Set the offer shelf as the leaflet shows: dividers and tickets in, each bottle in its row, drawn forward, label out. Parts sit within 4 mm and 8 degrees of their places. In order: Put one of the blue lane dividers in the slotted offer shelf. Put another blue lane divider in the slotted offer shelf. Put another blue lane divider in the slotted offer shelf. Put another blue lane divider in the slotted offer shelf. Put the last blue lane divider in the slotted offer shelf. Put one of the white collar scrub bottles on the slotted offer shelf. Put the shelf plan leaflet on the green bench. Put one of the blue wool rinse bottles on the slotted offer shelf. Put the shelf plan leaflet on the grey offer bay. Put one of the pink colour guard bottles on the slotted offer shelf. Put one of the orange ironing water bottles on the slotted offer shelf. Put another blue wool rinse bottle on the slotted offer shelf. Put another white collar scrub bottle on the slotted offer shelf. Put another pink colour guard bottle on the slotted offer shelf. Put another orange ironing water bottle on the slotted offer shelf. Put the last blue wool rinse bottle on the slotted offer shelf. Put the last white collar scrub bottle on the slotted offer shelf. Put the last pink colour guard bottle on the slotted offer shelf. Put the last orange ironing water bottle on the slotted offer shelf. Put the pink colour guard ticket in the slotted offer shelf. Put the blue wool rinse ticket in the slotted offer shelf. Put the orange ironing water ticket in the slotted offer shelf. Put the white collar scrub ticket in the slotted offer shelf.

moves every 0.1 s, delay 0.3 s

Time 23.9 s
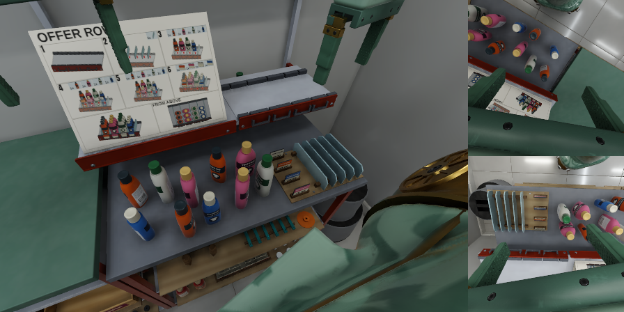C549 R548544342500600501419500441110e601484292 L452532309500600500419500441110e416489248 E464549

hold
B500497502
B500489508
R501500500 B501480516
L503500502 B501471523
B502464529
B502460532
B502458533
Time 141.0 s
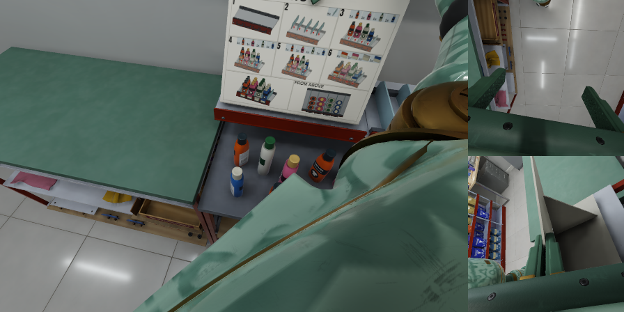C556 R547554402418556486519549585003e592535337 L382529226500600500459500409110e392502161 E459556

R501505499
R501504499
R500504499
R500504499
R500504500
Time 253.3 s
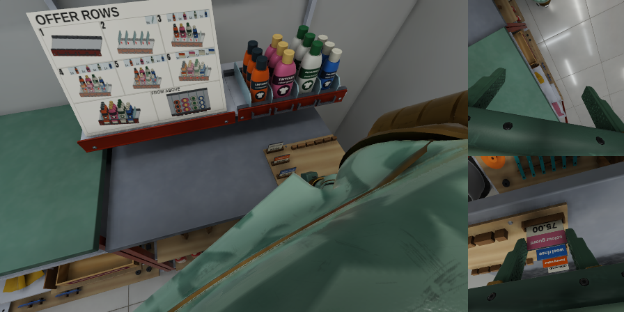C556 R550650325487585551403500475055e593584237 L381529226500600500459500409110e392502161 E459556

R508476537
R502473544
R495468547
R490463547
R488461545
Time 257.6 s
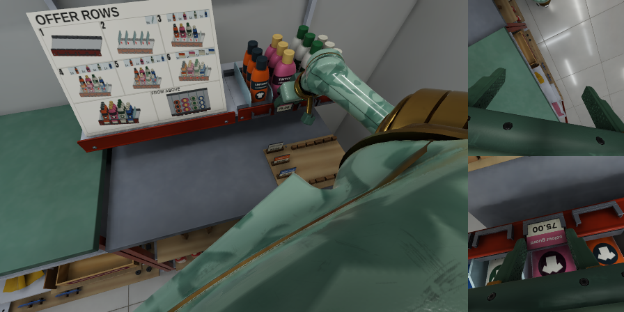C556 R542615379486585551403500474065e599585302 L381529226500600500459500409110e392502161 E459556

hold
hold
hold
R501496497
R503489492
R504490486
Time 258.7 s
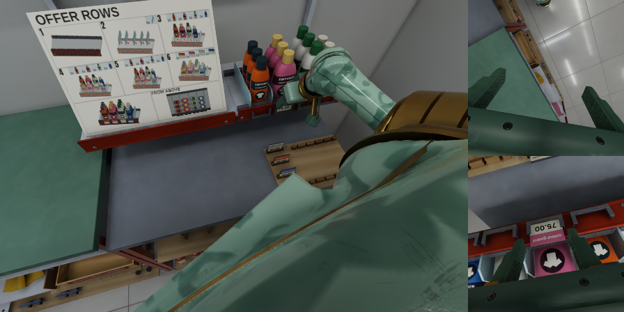C556 R543612374486585551403500474060e601585298 L381529226500600500459500409110e392502161 E459556

R504539458
R504540458
R505538460
R504533464
R503528473
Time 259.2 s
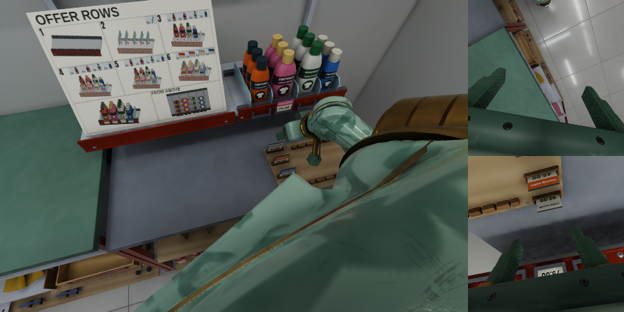C556 R545629355486585551403500474070e601590273 L381529226500600500460500409110e392502161 E459556

R502522484
R501515492500500500500
hold
hold
hold
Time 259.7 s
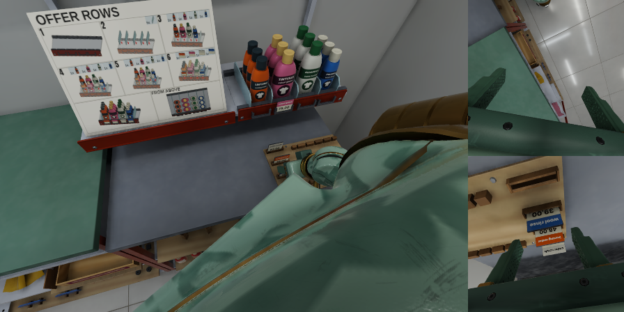C556 R547647338486585551403500474070e598589253 L381529227500600500459500409110e392502161 E459556

R500506501
R500512502
R499513502
R500511502
R500507501
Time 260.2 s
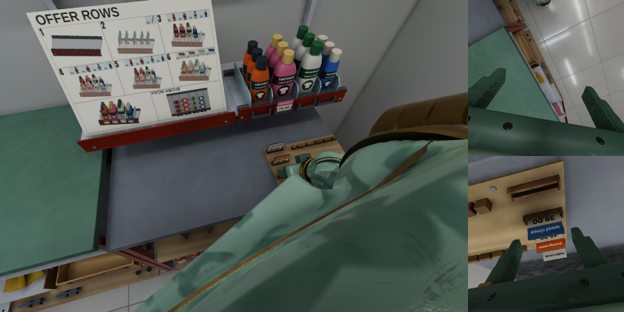C556 R547649337486585551403500474070e597589253 L381529226500600500459500409110e392502161 E459556

hold
hold
hold
R501500500500500500460
R501500500500500500460
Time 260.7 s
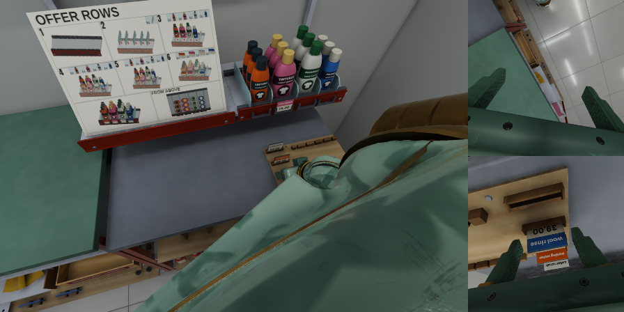C556 R546653338486585551403500474070e596591253 L381529226500600500459500409110e392502161 E459556

R500500500500500500460
R500500500500500500490
R500495500500500500490
R500486500500500500490
R502479503
R506476509
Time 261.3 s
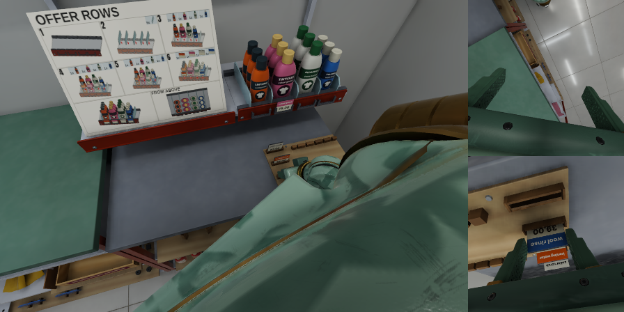C556 R546654338486585551403500474055e596591253 L381529226500600500459500409110e392502161 E459556

R513474518
R521470529e523484529
R526468537
R529466541
R529464542
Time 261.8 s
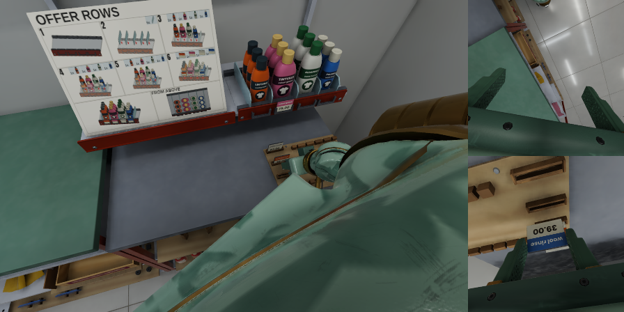C556 R551641344486585551403500474055e604585261 L381530226500600500459500409110e392502161 E459556

R530464542
R530465542e507486528
R530465543e502493526
R528467540e502490527
R523472534
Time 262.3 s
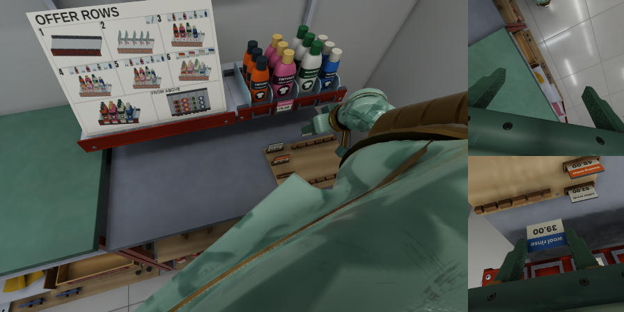C556 R567622366486585551403500474055e614573279 L381529226500600500460500409110e392502161 E459556

R517479529
R509490522
R503497514
hold
hold
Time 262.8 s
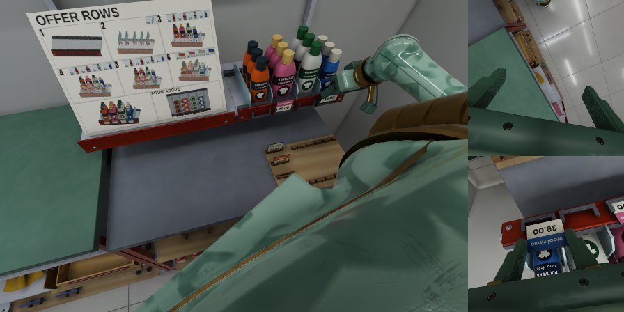C556 R579608384486585551403500474055e615568290 L381530227500600500460500409110e392502161 E459556

hold
hold
hold
hold
hold
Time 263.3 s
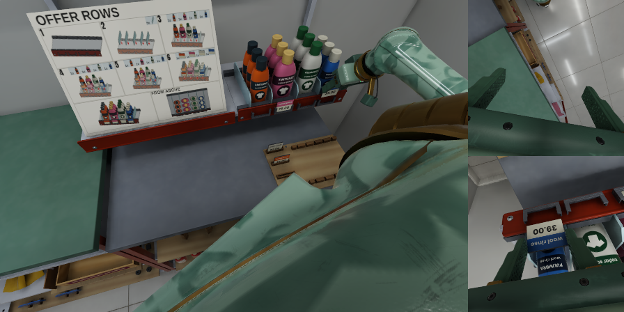C556 R579608388487585551403500474055e614567293 L381530227500600500459500409110e392502161 E459556

R500501500
R500503501
R500503501
R500503501499500500500
R500503501
R500504501
R500504500
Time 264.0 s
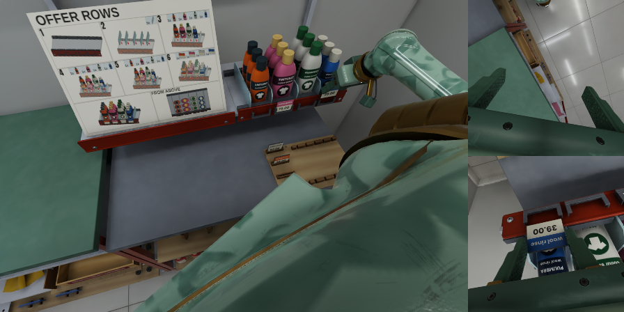C556 R579609388487585551403500474055e614568294 L381530227500600500459500409110e392502161 E459556

R500504500
R500505500
R500505499
R500504499
R500504500
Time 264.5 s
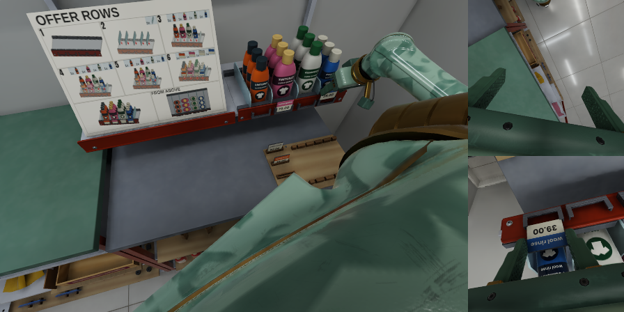C556 R579612388487585550403500474055e614568294 L381530227500600500459500409110e392502161 E459556

R500505500
R500505499
R500504499
R500504500
R500503500
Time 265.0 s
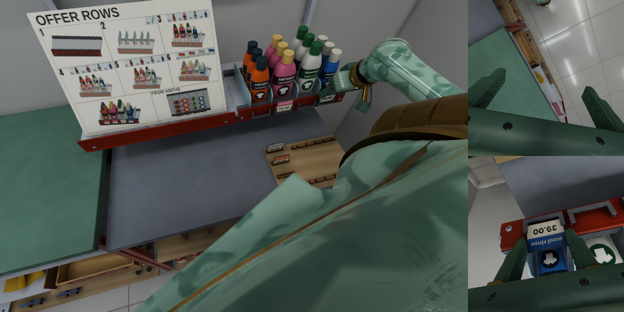C556 R579614388487585550403500474055e613569294 L381530227500600500459500409110e392502161 E459556

hold
hold
R500501500500500500510
R500501500500500500505
hold
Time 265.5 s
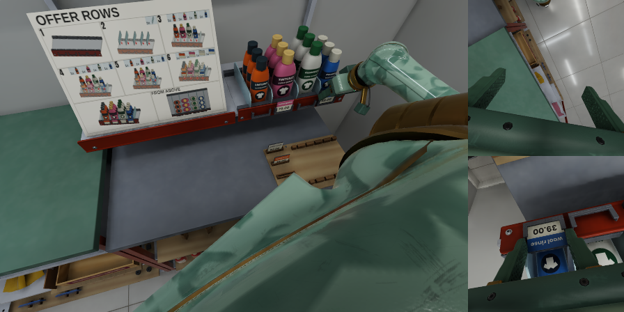C556 R579616388487585551403500474055e613570293 L381530227500600500459500409110e392502161 E459556

hold
R501496497
R502489490
R499489484
R493500481
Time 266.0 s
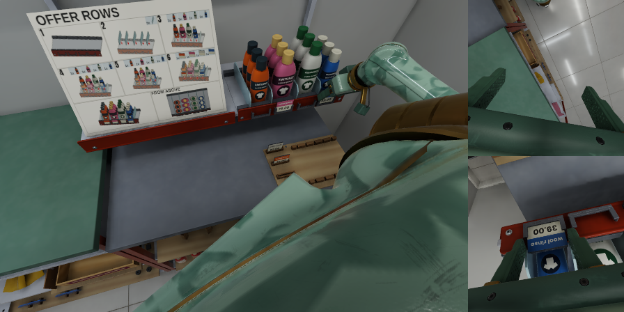C556 R579615388487585551403500475060e613570293 L381530227500600500459500409110e392502161 E459556

R484513478
R474524474
R467531469500500500510
R463534466
R461536465e482530478
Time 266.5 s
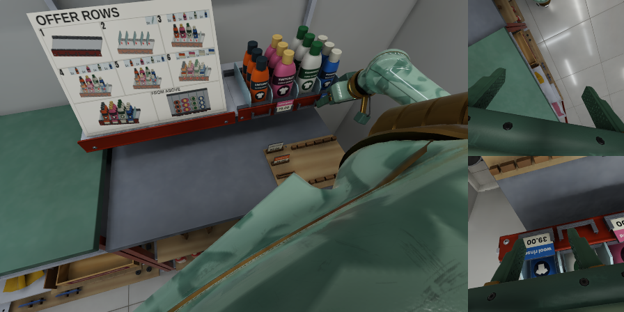C556 R575617378487585551403500475060e614571286 L381530227500600500460500409110e392502161 E459556

R462536465501500500500e478532475
R462535466e476529475
R465532469e476524477
R473528476e479519481
R483523485
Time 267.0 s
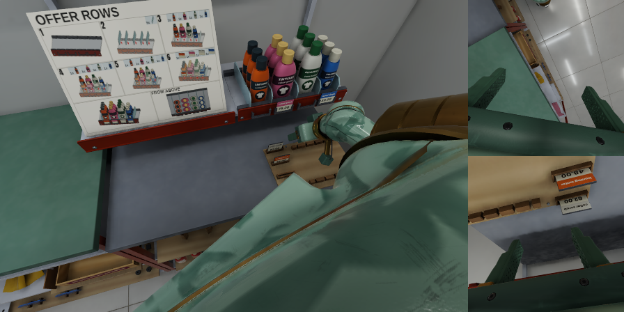C556 R554636360487585552403501475070e606585275 L381529226500600500459500409110e392502161 E459556

R491516492
R497507498
hold
hold
hold
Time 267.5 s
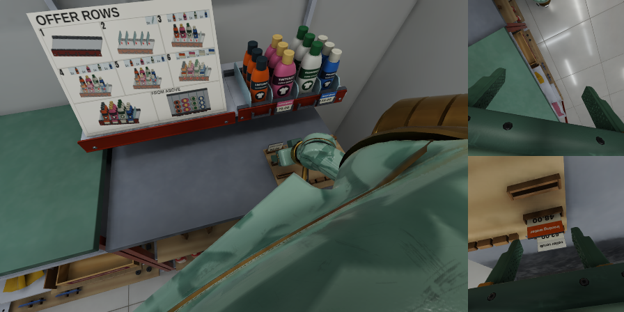C556 R543648351487585552403501474070e596594266 L381530227500600500459500409110e392502161 E459556

hold
R501500500
R502499500
hold
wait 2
R500505501
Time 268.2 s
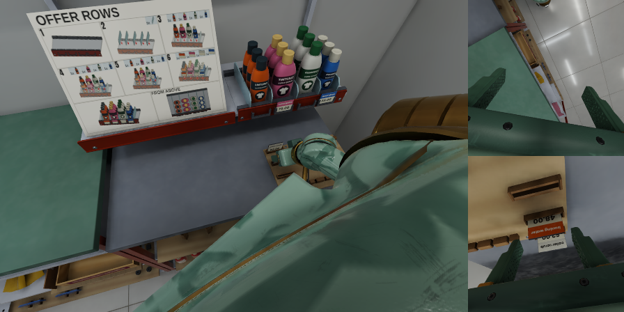C556 R543648351487585552403501474070e596594266 L381530227500600500459500409110e392502161 E459556

R500510502
R499512502
R499510502
R500506501
R500502500500500501500
hold
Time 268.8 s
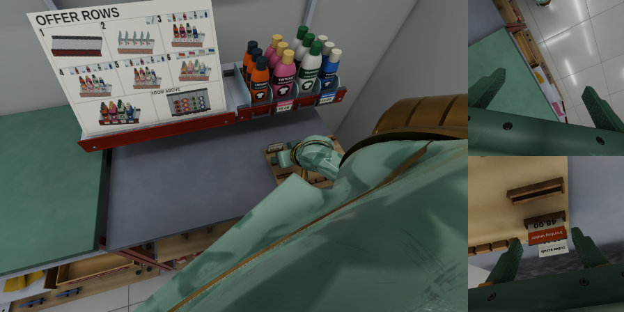C556 R543652351487585552403501474070e595595267 L381530227500600500459500409110e392502161 E459556

hold
R500499500500500500460
R500499500500500500460
R500500500500500500460
R500500500500500500490
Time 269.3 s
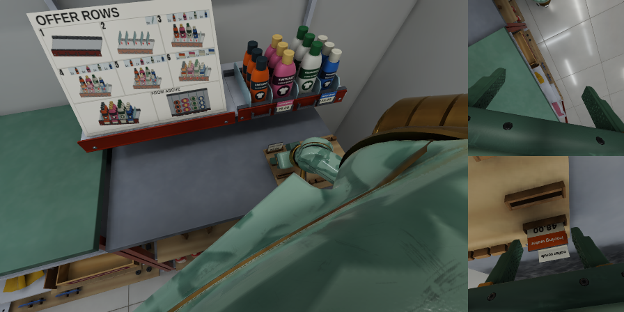C556 R543653352486585551403500474070e595595267 L381530227500600500459500409110e392502161 E459556

R500499500500500500490
R500492500500500500490
R500484500
R498479502
R494475506
R487467513
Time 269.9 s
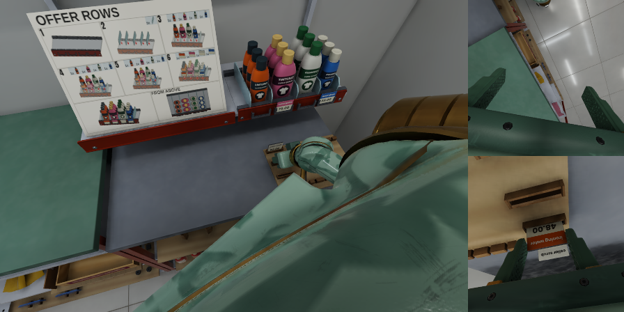C556 R543652352486585552403500474055e595595267 L381530227500600500459500409110e392502161 E459556

R482461519
R479458522
R478455523
R478454523
R479456522
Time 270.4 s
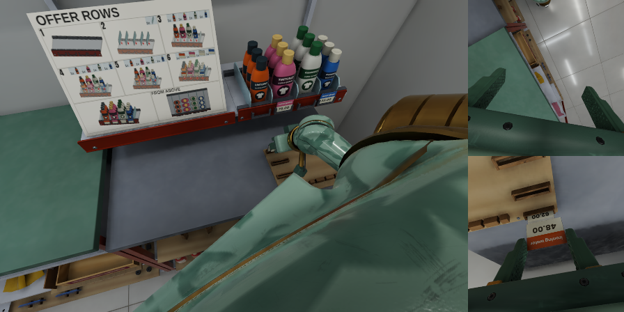C556 R538636357486585552403500475055e594596275 L381530227500600500459500409110e392502161 E459556

R482463519
R485470516
R490481514
R494491511
R497497506
